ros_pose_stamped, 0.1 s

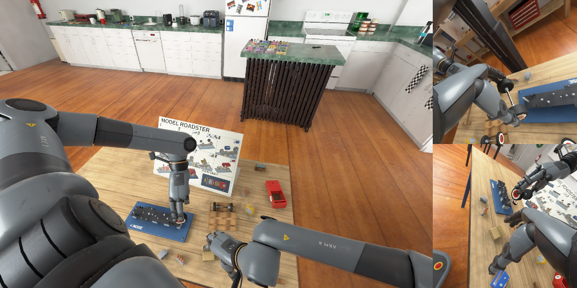R 282 167 106, -1 1 -100, 18 98 1, 96, tips 17 -13 122, 29 106 123, 6 107 125, -18 107 121. L 320 384 159, 0 2 -100, 69 72 1, 95, tips 16 7 123, 29 -104 124, 6 -104 125, -14 -42 56. Base. Head 38 41. Camera 116 52 758, 59 47 -65, 62 -79 0
right_pose: {position: {x: 0.2819, y: 0.1665, z: 0.1058}, orientation: {x: -0.090, y: -0.996, z: -0.004, w: 0.004}}
right_gripper: {position: 0.0960}
right_thumb: {thumb_x: 0.0168, thumb_y: -0.0127, thumb_z: 0.1219}
right_index: {index_x: 0.0291, index_y: 0.1060, index_z: 0.1235}
right_middle: {middle_x: 0.0056, middle_y: 0.1070, middle_z: 0.1246}
right_ring: {ring_x: -0.0180, ring_y: 0.1068, ring_z: 0.1211}
left_pose: {position: {x: 0.3199, y: 0.3839, z: 0.1590}, orientation: {x: -0.372, y: -0.928, z: -0.008, w: 0.002}}
left_gripper: {position: 0.0949}
left_thumb: {thumb_x: 0.0161, thumb_y: 0.0072, thumb_z: 0.1231}
left_index: {index_x: 0.0289, index_y: -0.1040, index_z: 0.1241}
left_middle: {middle_x: 0.0056, middle_y: -0.1043, middle_z: 0.1246}
left_ring: {ring_x: -0.0135, ring_y: -0.0422, ring_z: 0.0562}
base: {forward: 0.0000, left: 0.0000, turn_left: 0.000}
head: {pan: 0.666, tilt: 0.714}

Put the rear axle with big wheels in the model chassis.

right_pose: {position: {x: 0.2820, y: 0.1665, z: 0.1058}, orientation: {x: -0.090, y: -0.996, z: -0.004, w: 0.004}}
right_index: {index_x: 0.0291, index_y: 0.1059, index_z: 0.1235}
left_pose: {position: {x: 0.3081, y: 0.3974, z: 0.1503}, orientation: {x: -0.445, y: -0.895, z: -0.010, w: 0.005}}
left_gripper: {position: 0.0802}
left_thumb: {thumb_x: 0.0172, thumb_y: -0.0146, thumb_z: 0.1255}
left_index: {index_x: 0.0279, index_y: -0.0928, index_z: 0.1270}
left_middle: {middle_x: 0.0056, middle_y: -0.0928, middle_z: 0.1256}
left_ring: {ring_x: -0.0133, ring_y: -0.0419, ring_z: 0.0569}
